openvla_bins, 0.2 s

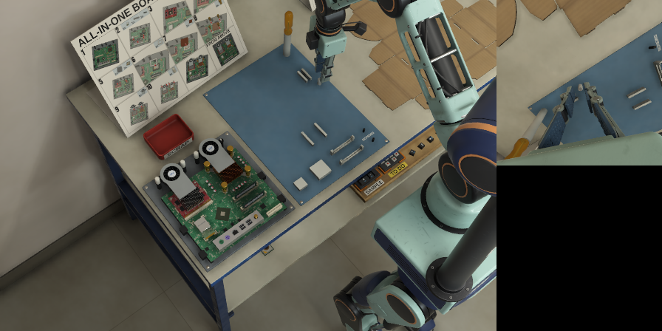R 199 -252 1786, 2 47 88, 34 83 -44, 24. Base. Camera 1521, -2 -47 -88

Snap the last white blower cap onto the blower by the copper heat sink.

128 132 135 128 128 128 44 128 128 128
